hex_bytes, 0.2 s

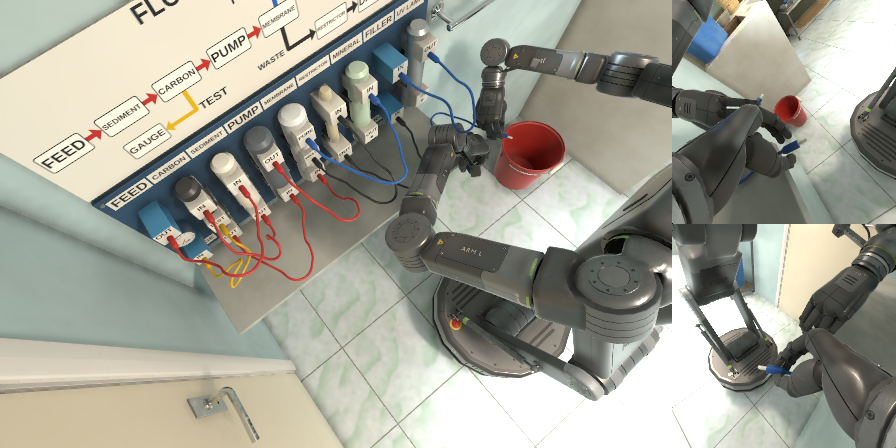R 381 950 649, 39 90 -21, -47 0 -88, 7, tips 15 35 124, 24 58 126, 6 57 125, -10 43 55, -22 42 51. L 284 959 546, 1 100 -2, -89 0 -46, 23, tips 15 -28 124, 24 -66 125, 7 -66 126, -10 -40 65, -22 -39 59. Base. Camera 972, -10 92 37, 99 11 0

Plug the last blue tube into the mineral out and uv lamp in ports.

800800800800800800FFF8008008008008008008008008008008008008008008007CE80782281DA1D779C0E800800800800800800800800800800800800800800800800800800
